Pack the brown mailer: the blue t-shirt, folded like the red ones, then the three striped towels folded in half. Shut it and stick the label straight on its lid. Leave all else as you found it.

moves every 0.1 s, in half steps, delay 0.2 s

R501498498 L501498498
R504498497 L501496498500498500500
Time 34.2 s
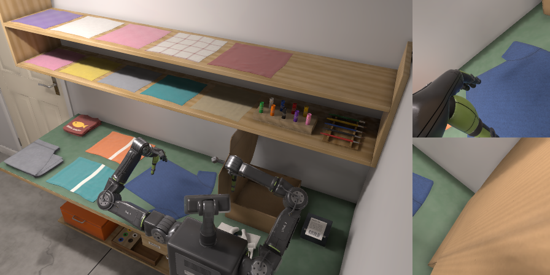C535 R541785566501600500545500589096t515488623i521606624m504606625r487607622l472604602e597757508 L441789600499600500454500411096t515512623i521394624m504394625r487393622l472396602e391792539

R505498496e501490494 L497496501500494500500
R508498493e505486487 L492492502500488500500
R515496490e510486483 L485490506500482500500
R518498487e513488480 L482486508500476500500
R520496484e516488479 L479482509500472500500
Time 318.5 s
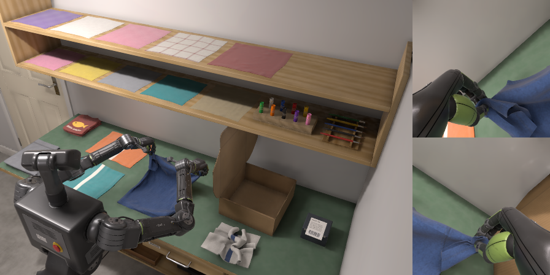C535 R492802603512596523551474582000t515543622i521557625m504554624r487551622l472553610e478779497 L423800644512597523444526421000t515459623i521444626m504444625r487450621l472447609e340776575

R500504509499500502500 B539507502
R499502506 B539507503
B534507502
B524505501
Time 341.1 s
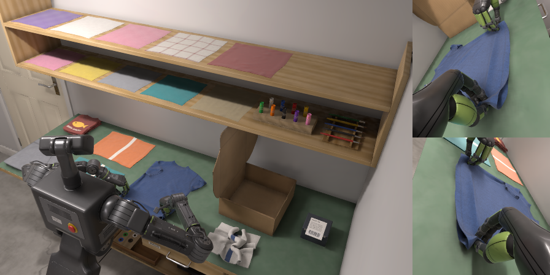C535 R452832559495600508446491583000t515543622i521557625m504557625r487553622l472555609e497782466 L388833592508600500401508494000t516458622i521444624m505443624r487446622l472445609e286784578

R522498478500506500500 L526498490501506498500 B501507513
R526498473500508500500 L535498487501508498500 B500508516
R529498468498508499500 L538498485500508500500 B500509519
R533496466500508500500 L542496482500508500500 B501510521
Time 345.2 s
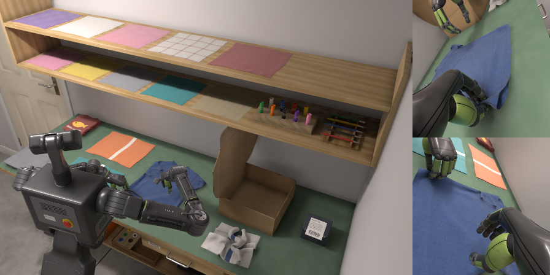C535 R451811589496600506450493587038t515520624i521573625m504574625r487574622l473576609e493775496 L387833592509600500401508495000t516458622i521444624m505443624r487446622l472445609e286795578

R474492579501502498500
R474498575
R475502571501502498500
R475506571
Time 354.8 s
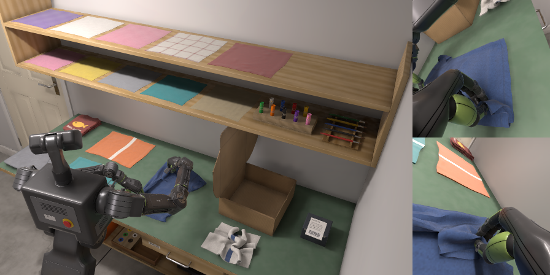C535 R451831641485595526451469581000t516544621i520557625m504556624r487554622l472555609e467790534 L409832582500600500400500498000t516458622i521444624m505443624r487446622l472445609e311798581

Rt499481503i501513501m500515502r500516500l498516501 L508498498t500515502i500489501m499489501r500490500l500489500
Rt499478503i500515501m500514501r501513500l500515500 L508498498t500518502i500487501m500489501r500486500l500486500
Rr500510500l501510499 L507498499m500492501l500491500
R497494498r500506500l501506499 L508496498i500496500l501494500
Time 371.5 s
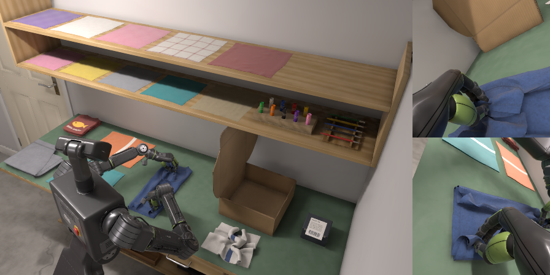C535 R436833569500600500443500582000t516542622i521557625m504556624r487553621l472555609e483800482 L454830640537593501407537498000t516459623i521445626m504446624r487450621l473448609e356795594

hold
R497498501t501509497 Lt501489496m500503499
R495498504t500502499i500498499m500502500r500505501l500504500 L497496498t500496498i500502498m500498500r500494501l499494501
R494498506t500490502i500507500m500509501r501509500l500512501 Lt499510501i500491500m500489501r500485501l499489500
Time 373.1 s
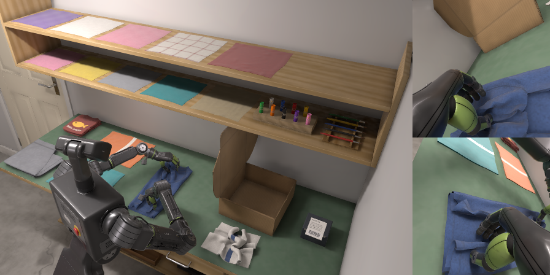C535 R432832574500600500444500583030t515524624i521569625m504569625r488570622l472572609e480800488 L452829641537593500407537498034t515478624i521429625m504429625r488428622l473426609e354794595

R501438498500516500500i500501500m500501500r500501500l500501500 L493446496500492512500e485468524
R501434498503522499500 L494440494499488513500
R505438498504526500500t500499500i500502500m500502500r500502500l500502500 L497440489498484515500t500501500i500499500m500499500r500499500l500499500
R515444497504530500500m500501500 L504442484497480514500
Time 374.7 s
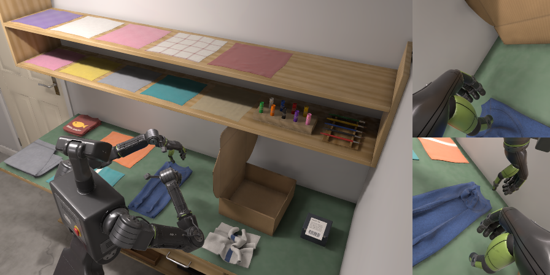C535 R458802574500600509504491600039t515520624i521574625m504574625r488575622l472577609e488793485 L463799628509599505412510453039t515480624i521426625m504426625r488426622l472424609e367781602

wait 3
L499498497
hold
L499498497
hold
B500500501
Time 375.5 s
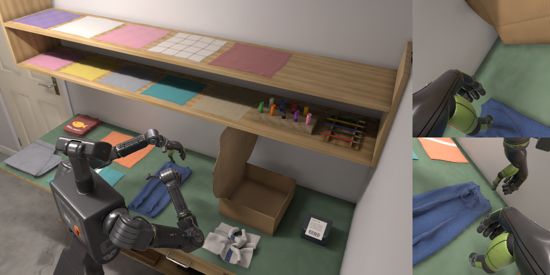C535 R458802574500600509503491600040t515519624i521574625m504574625r488575622l472577609e488793485 L463800628509599505412510453039t515480624i521426625m504426625r488426622l472424609e367781602

B502503510
B506508526
B511514543
R497500505 B513518556
B515520563
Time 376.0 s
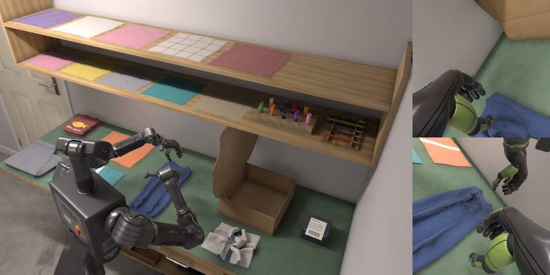C535 R452802582499600509496491600040t515519624i521574625m504574625r488575622l472577609e487793496 L453799636509599506416510447039t515480624i521426625m504426625r488426622l472424609e358781604

B515520563
B513518557
B510514546
B507509529
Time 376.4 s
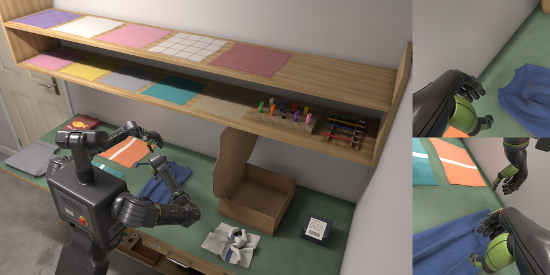C535 R430802604498600508478492597040t515519624i521574625m504574625r488575622l472577609e482793525 L421800657508599507427510432039t515480624i521426625m504426625r488426622l472424609e335781608

B503504512
hold
hold
hold
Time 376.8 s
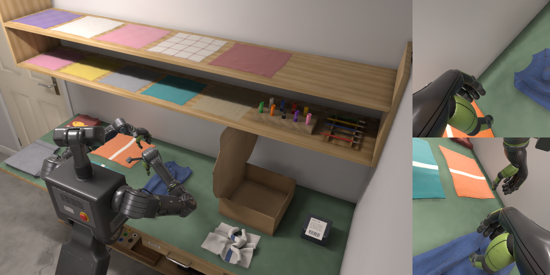C535 R424802608497600508473491596040t515519624i521574625m504574625r488575622l472577609e480793533 L412800661508599507431511429039t515480624i521426625m504426625r488426622l472424609e328781608

hold
R500498500 L500500500
R509498500500502500500 L505500498500498500500
R521500503500504500500 L512500495500496500500
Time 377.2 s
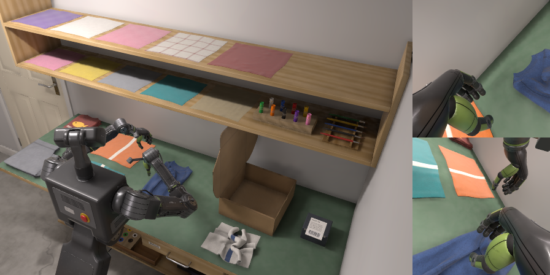C535 R424802608497600508473491596040t515519624i521574625m504574625r488575622l472577609e480793533 L412800661507599507431510429039t515480624i521426625m504426625r488426622l472424609e329781608

R540502511500506500500 L521504496500492500500
R557506518498508499500 L530508496499488502500
R569508524498512499500 L538514498499486502500
R573512529498514499500 L542518498499484502500
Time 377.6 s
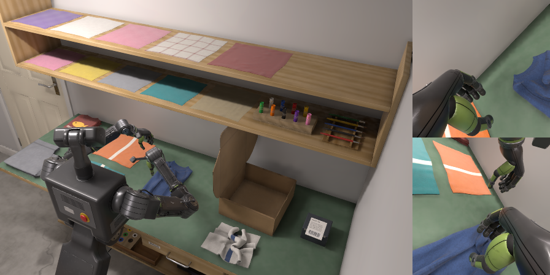C535 R432803611498600508477492597040t515519624i521574625m504574625r488575622l472577609e482792531 L416801661507600507435510425039t515480624i521426625m504426625r488426622l472424609e333782608

R573514534500514500500 L540520497497482501500
R569516536500514500500 L538522498497482501500
R565518539498514499500 L537524500499482502500
R562520541498514499500 L536524502499484502500
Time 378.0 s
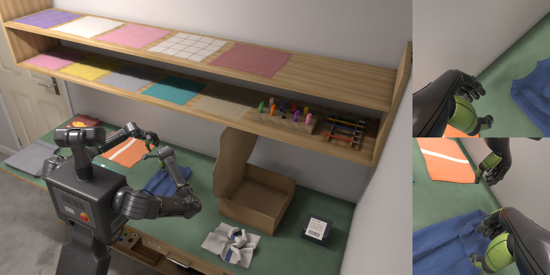C535 R448807619499600506487493599040t515519624i521574625m504574625r488575622l472577609e485791529 L425806661505600506445508417039t515480624i521426625m504426625r488426622l472424609e343783607

R556524543498514499500 L536526502499484502500
R553524545499514497500 L535528503499486502500
R548526550501514498500 L533532502499486502500
R545530550500512500500 L530534503497486501500
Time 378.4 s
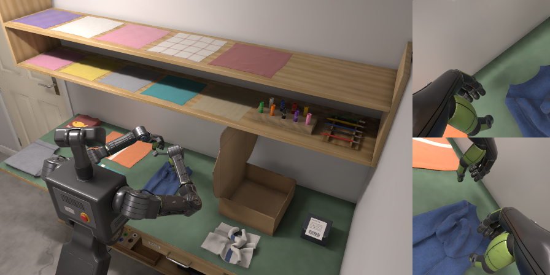C535 R461812629500600504498496600040t515519624i521574625m504574625r488575622l472577609e484789533 L433812662503600505455506411039t515480624i521426625m504426625r488426622l472424609e353783605

R543534551498512499500 L530538503498486499500
R542536553498512499500 L529538505500486500500
R535536549498510499500 L525536505499488502500
R529532543500510500500 L522530505500490500500
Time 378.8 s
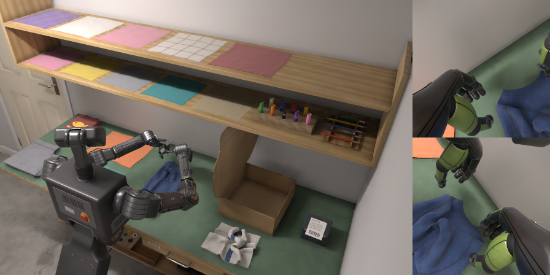C535 R470820640500600502507498600040t515519624i521574625m504574625r488575622l472577609e479786540 L439821664502600504465504406039t515480624i521426625m504426625r488426622l472424609e362784602

R517522530 L514522503500492500500
R509512517501504498500 L507512499
R502502508 L501502498500498500500
hold
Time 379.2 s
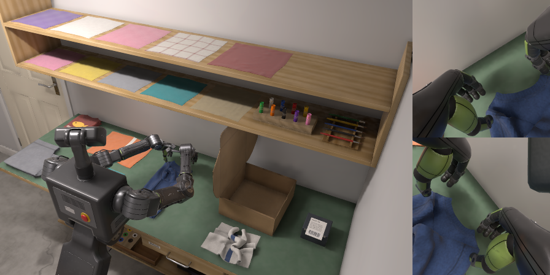C535 R475826648500600501512499599040t515519624i521574625m504574625r488575622l472577609e474782546 L443826665501600503470504405039t515480624i521426625m504426625r488426622l472424609e369783600

R499498497
L499498497
hold
R499502497 L499502497
R499508497 L497510496500498500500
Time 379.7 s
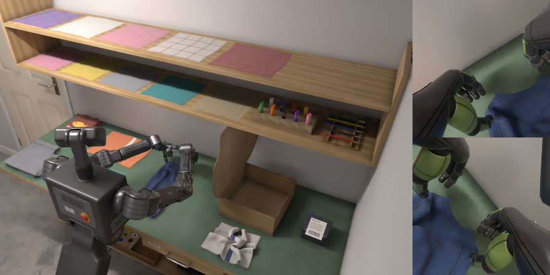C535 R475826648500600502512498599040t515519624i521574625m504574625r488575622l472577609e474782546 L443826665501600503471504404039t515480624i521426625m504426625r488426622l472424609e369783600

R498520495 L498520495500496500500
R499528493 L498528495498494499500
R501532494497500501500 L498532495498492499500
R503530495 L498530495500492500500
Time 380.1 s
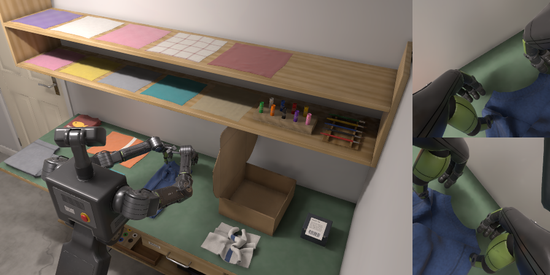C535 R476830648500600502512498599040t515519624i521574625m504574625r488575622l472577609e473784546 L443831665501600503473503404039t515480624i521426625m504426625r488426622l472424609e370784599

R500522496 L498522495
R498514495 L498514495500498500500
hold
Rr500496500l500496500 Lt501500500r500504500l500504500
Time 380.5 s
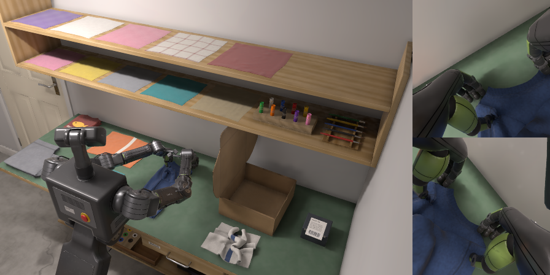C535 R476835647500600501512499599039t515520624i521574625m504574625r488575622l472577609e472784546 L443835664501600503477503403038t514479624i521426625m504426625r488426622l472424609e372785597

Rt501506500i500497500m500498500r500494500l500494500 Lt501494500i500504500m500502500r500506500l500506500
R500508496t501513498i500494499m500496499 L497506498t502488498i500507499m500504499
R501508494503500499500t502517497i500491499m500495499 L496506495t502483497i500509499m500505499
R500508496t502517496i500492499m500495499r500498500l501498500 Lt502484496i499508498m500505498r500503500l500503500
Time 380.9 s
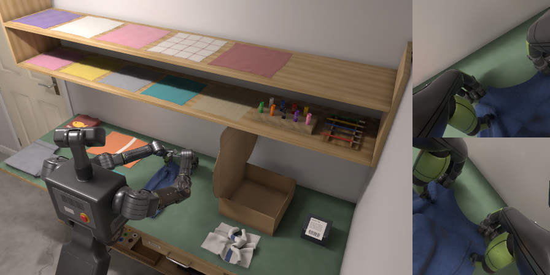C535 R476835647500600500512500599035t515522624i521572625m504573625r488570622l472571609e472784546 L443836664501600502477503403033t514477624i521429625m504428625r488431622l472429609e372785597

R499508497t501514497i499494499r500498500l500497500 L498504499502498501500t502487497i499506499m500505499r500503500l500504500
R499508497t501511497i499495499m500496499r500496500l500496500 Lt501491498i500505499m500505500r500504500l500504500
R498506495t501509498 L497502498503500499500r500503500l500503500
R498504495503500499500i500496500m500496500r500497500l500497500 Lt501494499i500503500m500503500r500503500l500503500
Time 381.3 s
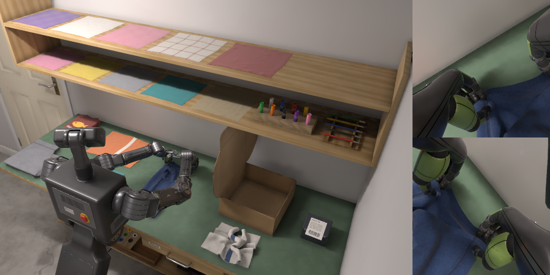C535 R476835646500600502512498599017t516534622i520564624m504568624r488567622l472568609e472785545 L443836663500600503478503403012t515463621i520438624m504434624r488434622l472433609e372785597

R498504495r500498500 L497500498t501494499i500504500m500503500r500503500l500503500
Rt500506499i500496499m500497500r500497500l500497500 L497502498m500503499r500503500l500503500
R498504495t500506499i500495499m500497500r500497500l500497500 L495502497t501494499i500505499m500504500r500503500l500503500
Rt500506499r500497500 Lt501494498r500503500l500503500
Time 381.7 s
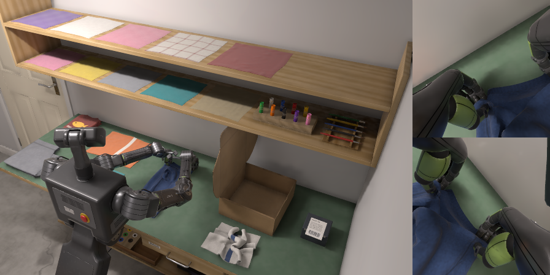C535 R476835646500600503512497599009t516539621i520562624m504564624r488563622l472565609e473786544 L443836663501600504477504403006t516460621i521440624m504437624r488438622l472436609e371786597

Ri500496499m500497500l500498500 Li500505499m500503500r500503500l500503500
Rt500506499i500496499m500497500r500498500l500498500 L497502498t500496499i500504499r500503500l500503500
Ri500495499m500497499r500498500l500497500 Lt500500501i500502500
Rr500497500 Lt500502501i500501500m500501500
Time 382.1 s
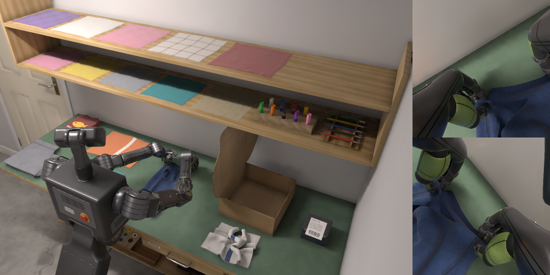C535 R476835646500600503512497599004t516541621i520559624m504561624r488560622l472562609e473787543 L443836662501600504477504403002t516458621i521441624m504440624r488442622l472440609e370786597

Rt500503499i500497500m500498500l501498500 L497502498500500500500t500504501r500501500l500501500
Rt500500501i500499500r500498500l501498500 Lt499505502i499500500r500502500l500501500
Rt500498501m500499501 Lt499505502
Rt499497501i500501500r500498500l500498500 Lt499506502i500499500
R498506495500500500500t499496501 Lm500500501
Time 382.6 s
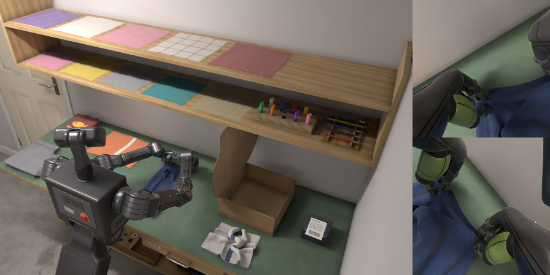C535 R476835646500600503512497599003t516541622i520558624m504560625r488557622l473559609e473787543 L443836663501600505477505403004t516459622i520441624m504440625r488444622l472442609e370787597

Rt499495502i500501501 Li501499501
Lt499506502
Rt499494502
Rr500499500l500499500 Ll501501500
hold
Rr500501500l500501500 Lr500499500l500499500
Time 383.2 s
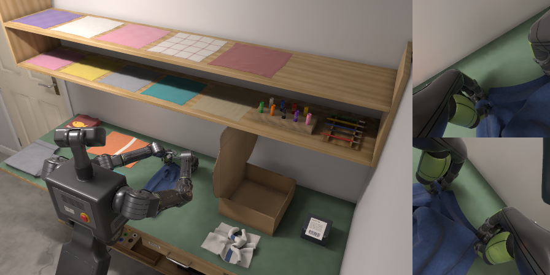C535 R476835646500600504512496599004t516540622i520559625m504560625r488556622l473557609e474787543 L443836663501600505477505403006t516461622i521440625m504440626r488444622l472442609e370787597

Rr499500500l500501500 Lm500501500l500499500
Rt500501500i500497499m500499500r500499500l500500501 Lt500499500i500504499m500503499r500501500l500501500
Rt501507498i500494498m500497499r500499500l500499500 Lt501493498i499507498m500504498
R500506496t501511496i500493497m501496498 Lt501489496i499509497m500505498r500502500l500502500
Ri500493498 L497502498
Rr500499500 Lt501491497r500501500l500501500
Rm500497499
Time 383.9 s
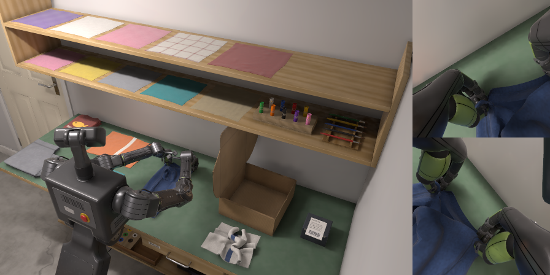C535 R476835646500600503512497599001t516542622i521557624m504558624r488555622l473557609e474787543 L443836662501600504477505403000t516458622i521443625m504442625r488446622l472443609e370787597

Lt501491497i500507498m500504499r500501500l500501500
Rl500499500
Ri500493498m500496499 Lt501491497l500501500
Lt501490496m501504498r500501500l500501500
Li499508497
Rt500510497r500499500 Lr500501500l500501500
R497504496t500511496 L497500498
R497500496 L495496497
R498492495501500498500i499492497m500496498r500499500l500499500 L495488497502500501500
